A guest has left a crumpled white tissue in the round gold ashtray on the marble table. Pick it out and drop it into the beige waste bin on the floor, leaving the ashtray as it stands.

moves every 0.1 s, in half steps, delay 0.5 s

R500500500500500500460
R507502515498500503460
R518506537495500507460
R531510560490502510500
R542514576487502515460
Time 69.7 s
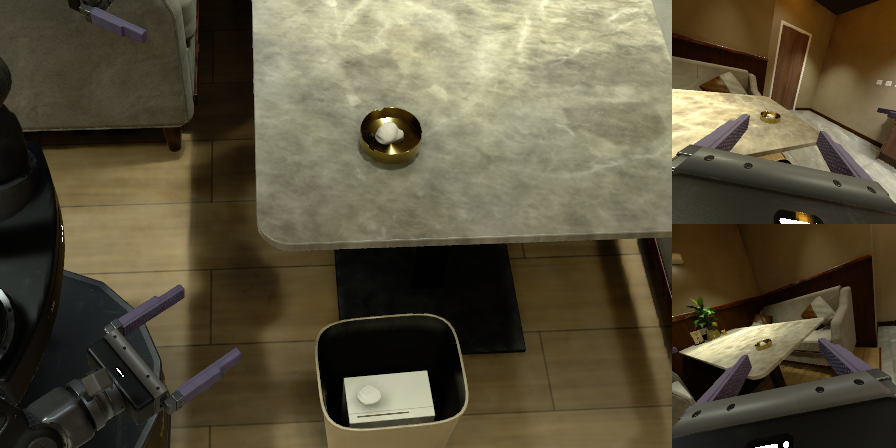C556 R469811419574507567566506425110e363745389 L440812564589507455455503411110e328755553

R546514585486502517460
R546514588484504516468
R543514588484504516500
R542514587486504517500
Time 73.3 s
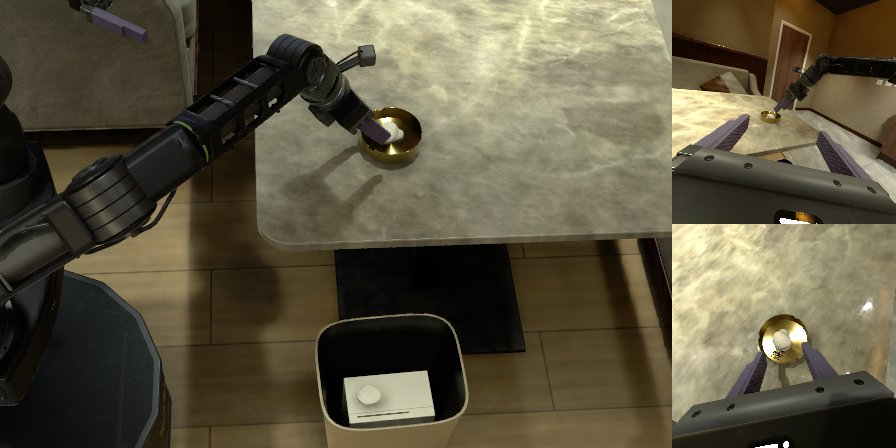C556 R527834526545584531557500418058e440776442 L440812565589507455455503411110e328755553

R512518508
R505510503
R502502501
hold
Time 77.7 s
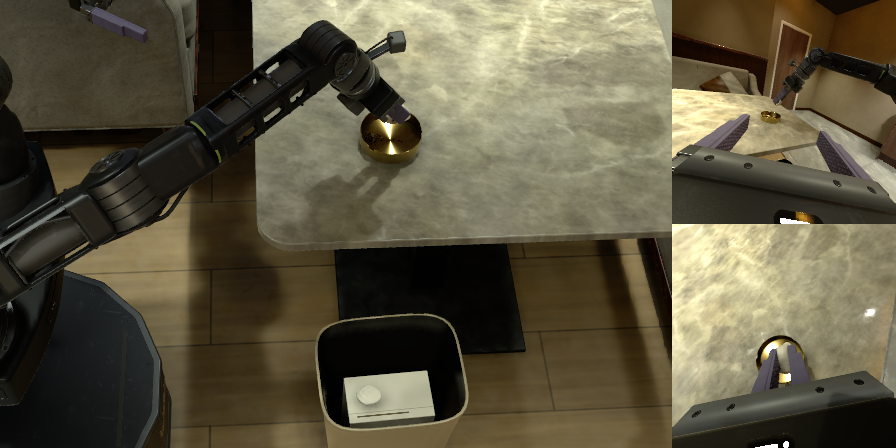C556 R536827527544584533560500420016e441786453 L440812565589507455455503411110e328755553

R513508397e495474423
R515514398500502500500e494484428
R516520399e493494432
R514528403501502498500
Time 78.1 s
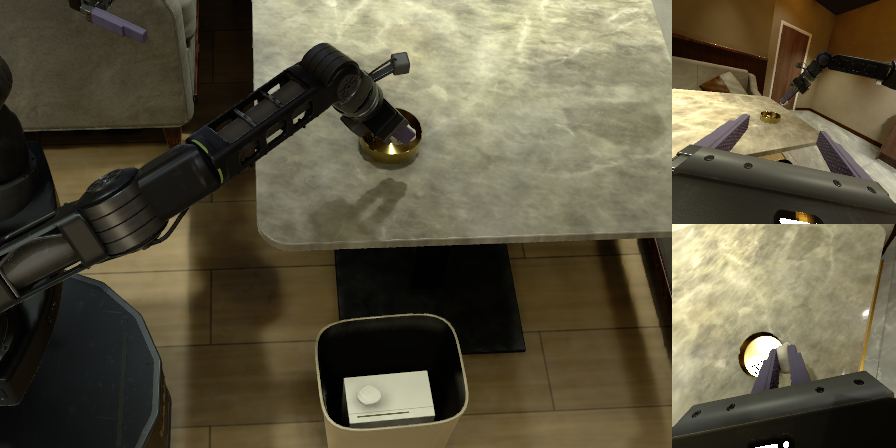C556 R538827514545583533559499420016e442779440 L440812565589507455455503411110e328755553

R512536406
R513548411502502501500
R513560419502502501500
R510570429501502498500
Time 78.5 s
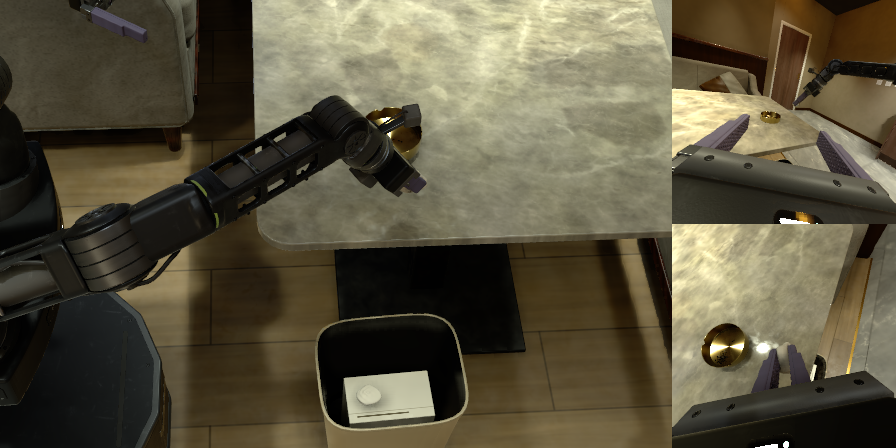C556 R542830491546583532558499419016e442774423 L440812565589507455455503411110e328754553

R508578440499504497500
R506588453
R505594465500502500500
R504596476501502498500
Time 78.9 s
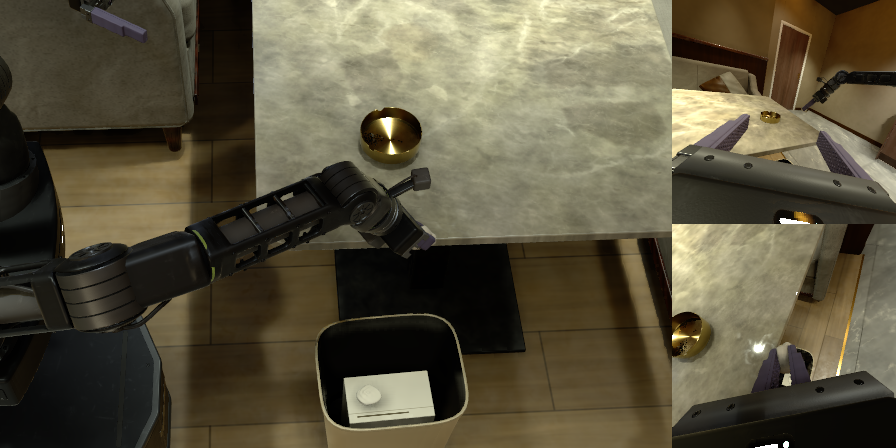C556 R546840471547582532557500418016e441775409 L440812565589507455455503411110e328755553

R502598487501502498500
R499600494501504498500
R499600502e519542515
R498598506e518544523
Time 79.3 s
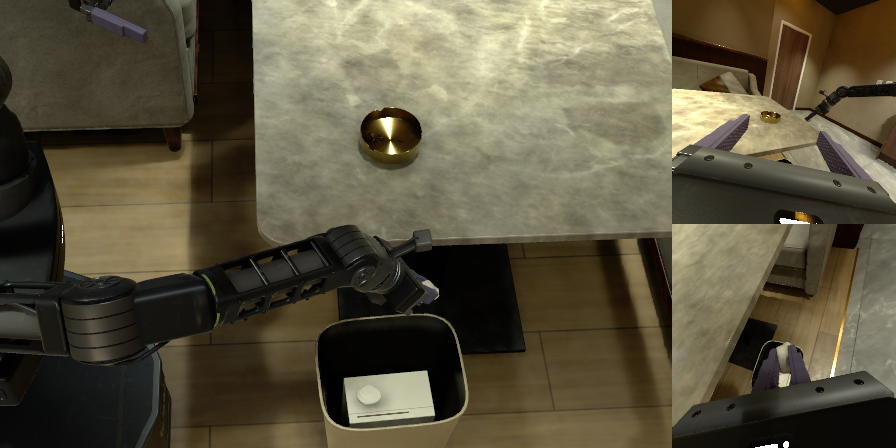C556 R548861458548582531555500417016e442783400 L440812565589507455455503411110e328755553

R499596509501502498500
R498598513501504498500
R499596519
R499596526499502497500
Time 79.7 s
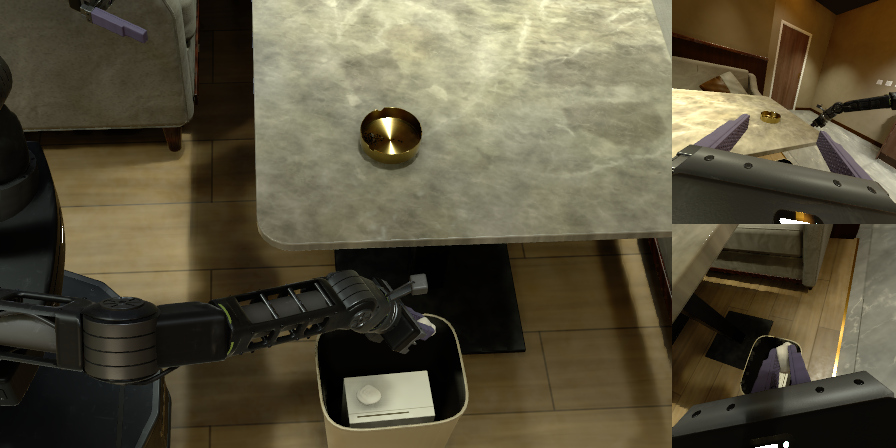C556 R548881457549582531554500416016e445791400 L440812565589507455455503411110e328755553

R498596530
R498590538499502497500
R497586547
R497580557
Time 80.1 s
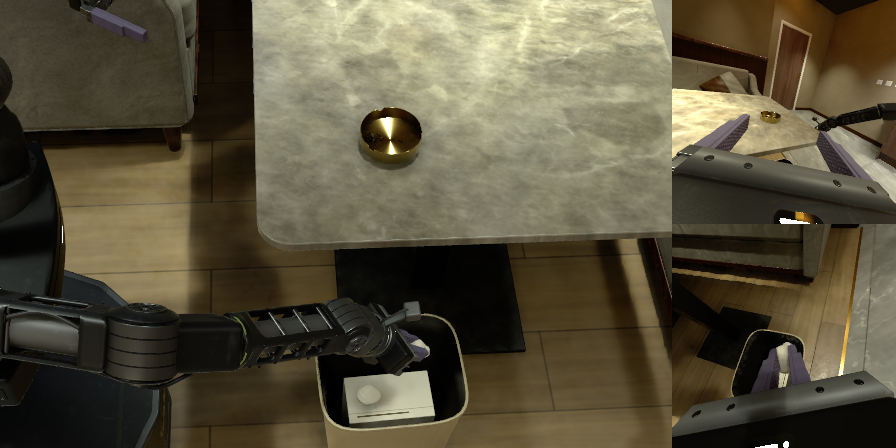C556 R548906460550581531552500415016e450806407 L440812565589507455455503411110e328755553

R498572562
R498556555
R498536542
R498516523
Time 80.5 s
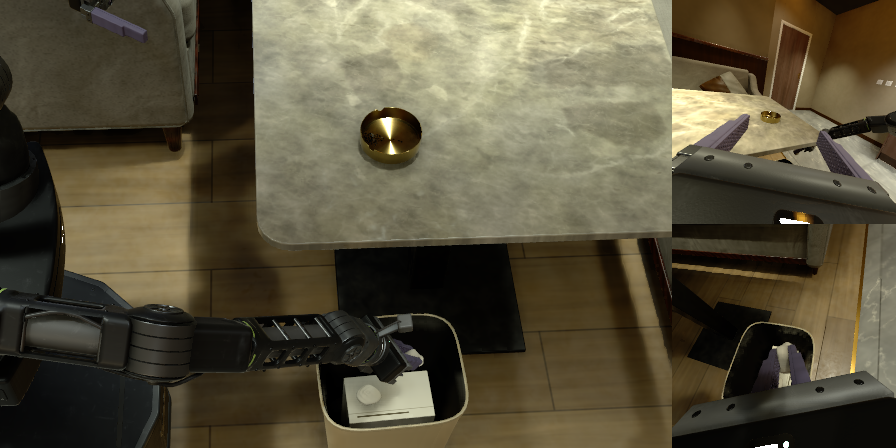C556 R548925467550581530552500414016e452818414 L440812565589507456455503411110e328755553

hold
hold
hold
hold
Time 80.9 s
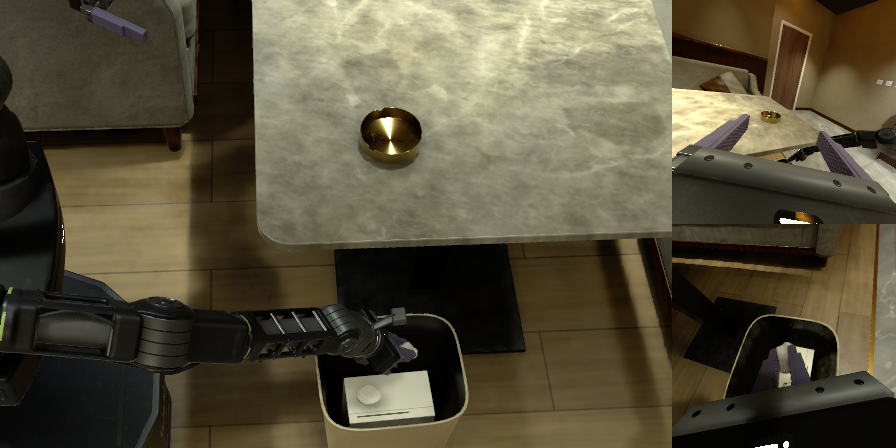C556 R547940479551581530551500414016e449837428 L440812565589507456455503411110e328755553

hold
hold
R500496500
hold
R500498500
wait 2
R498498499500500500540
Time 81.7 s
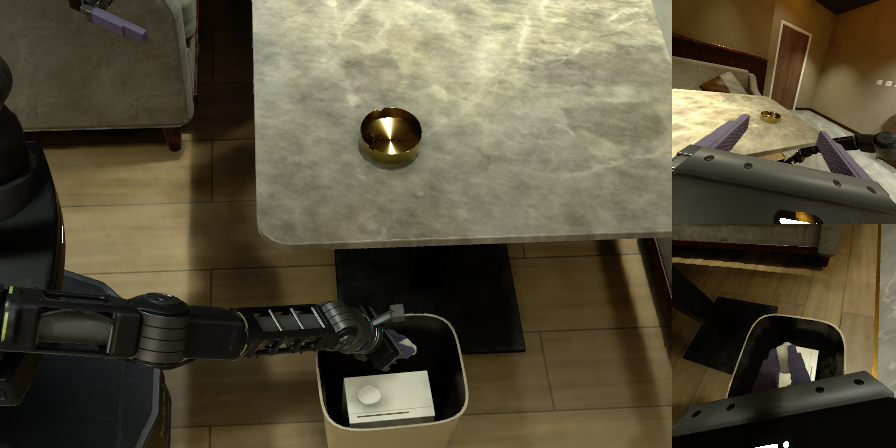C556 R547941481551581530551499414016e447841432 L440812565589507455455503411110e328755553

R498498499500500500540
R500498500500500500540
R500498500500500500540
R498498499500500500532
hold
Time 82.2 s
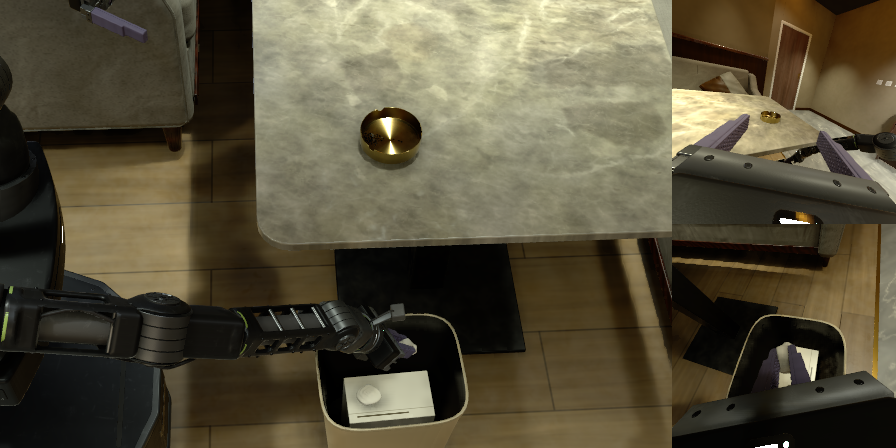C556 R547941481551581530551499414016e447841432 L440812565589507455455503411110e328755553

hold
hold
R496486492500500500540
R493468475500500500540
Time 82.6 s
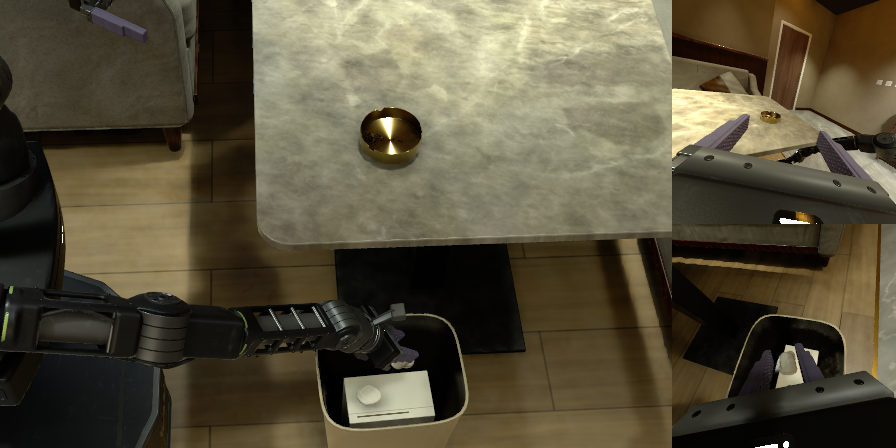C556 R547941481551581530551499414046e447841432 L440812565589507455455503411110e328755553

R488450455501500498540
R479436442502500501532
R479434439
R481446450e502422465 Le499500502
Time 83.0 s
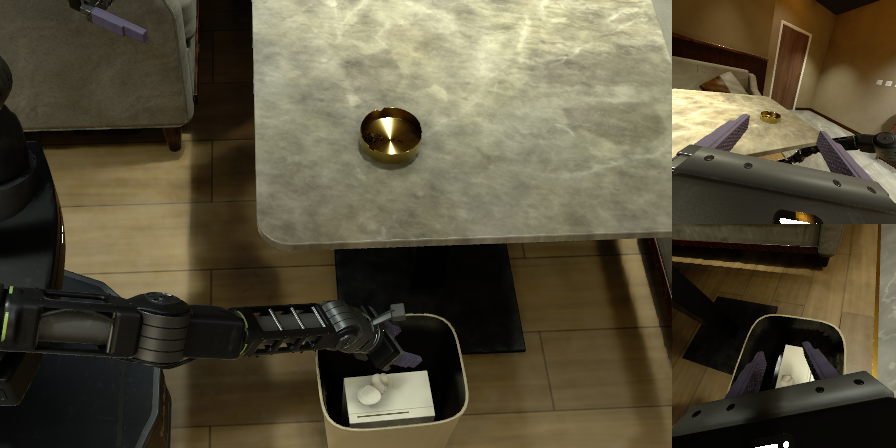C556 R547941481551581530551499414065e447841432 L440812565589507455455503411110e328755553

R486466468e500450483
R494484488e500482493
Re500502493
hold
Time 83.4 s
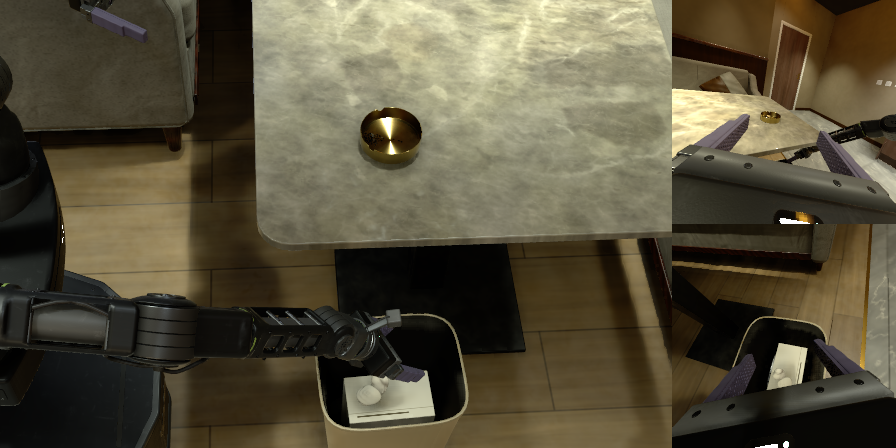C556 R544929471551580530551499414101e452823422 L440812565589507455455503411110e328755553

hold
hold
hold
hold
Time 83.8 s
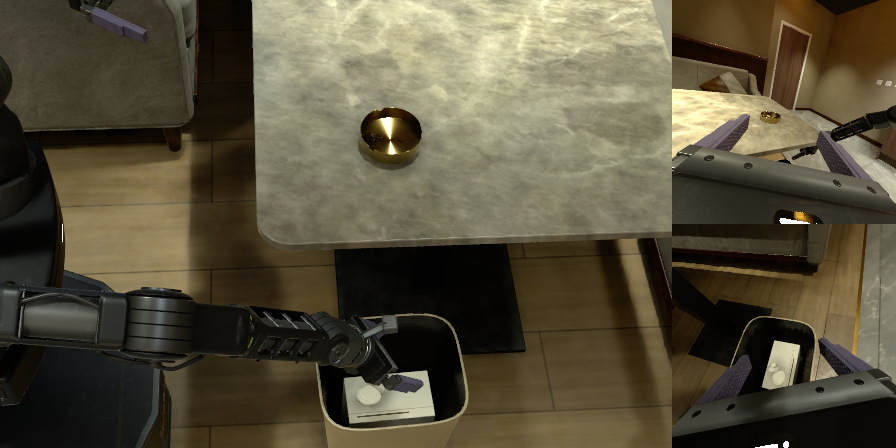C556 R542923466551581530551500414110e452811417 L440812565589507455455503411110e328755553

hold
hold
R500498500
hold
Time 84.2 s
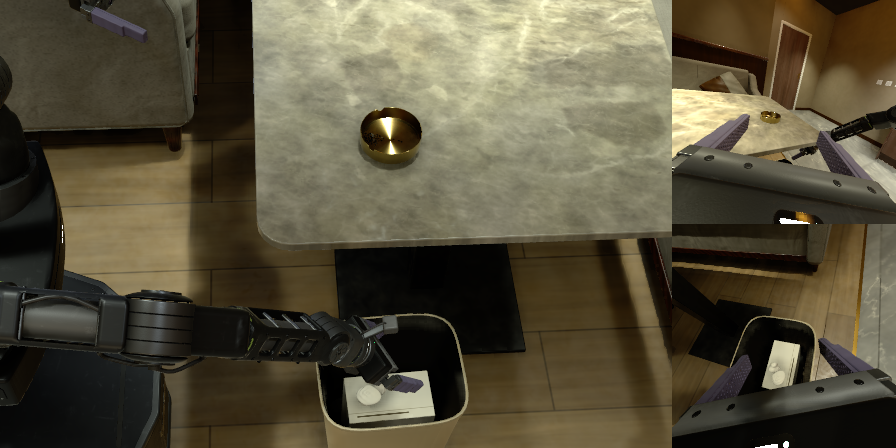C556 R542923465551581530551500414110e452811416 L440812565589507455455503411110e328755553

hold
hold
hold
hold
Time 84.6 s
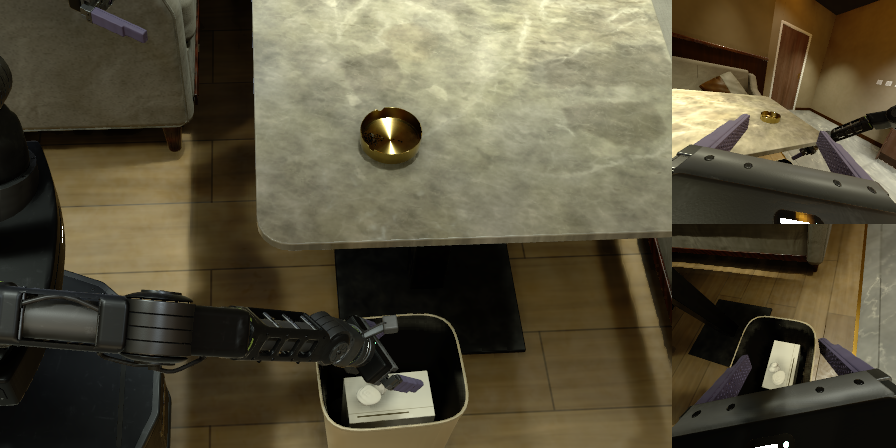C556 R542923466551581530551500414110e452811416 L440812565589507455455503411110e328755553

hold
hold
hold
hold
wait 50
done
